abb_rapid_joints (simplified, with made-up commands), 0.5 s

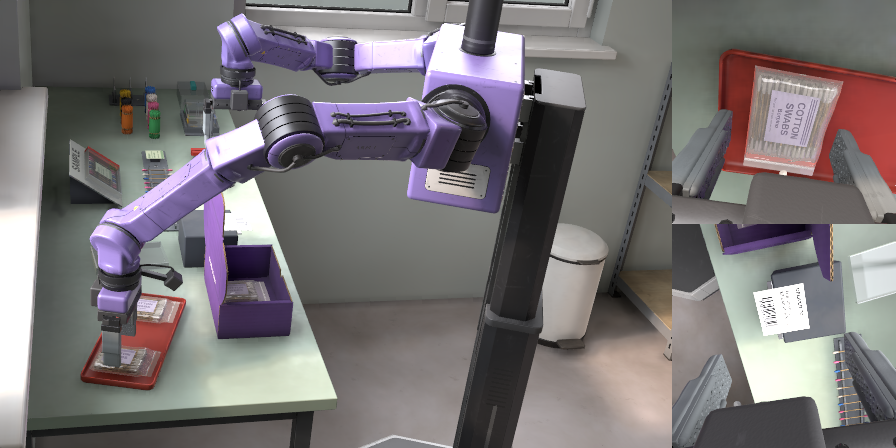R joints 73 15 115 88 -55 -135 3, 496 -2 263, -3 6 -100, 91 41 0, 94. L joints 104 38 20 64 -27 -54 18, 560 439 48, 0 0 -100, 10 -100 0, 81. Torso joints 830. Base. Camera 56 1720 1011, 11 -88 -46, -98 -18 11
T_ROB_R: MoveAbsJ [72.5,15.3,115.0,88.4,-55.3,-134.7,3.4], v10, fine, tool0;
T_ROB_R: g_MoveTo 94.0;
T_ROB_L: MoveAbsJ [103.5,37.7,20.4,64.4,-26.8,-53.6,18.4], v10, fine, tool0;
T_ROB_L: g_MoveTo 81.3;
Set_torso [830.4];
Set_base [0.0,0.0,0.0];

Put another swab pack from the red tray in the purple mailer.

T_ROB_L: MoveAbsJ [97.3,35.8,21.9,59.9,-25.8,-51.0,16.5], v80, fine, tool0;
T_ROB_L: g_MoveTo 84.3;
